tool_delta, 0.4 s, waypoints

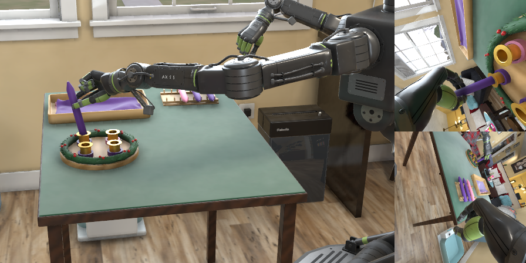R 193 619 2252, -19 97 15, -62 0 -78, 5, tips 15 32 124, 16 61 125, 6 44 74, -10 40 66, -22 39 60. L -327 584 1642, -88 45 -18, 20 -1 -98, 15, tips 15 -32 124, 24 -62 125, 7 -63 125, -10 -43 56, -22 -41 51. Base. Camera 720, 0 38 93, 100 -1 0

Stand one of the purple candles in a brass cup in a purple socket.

R500499501500500500501t501501500i500501500m500500500r500500500l500500500 L504502497501491497485t505469486i497516494m499516492r500500500l500500500 B500500500
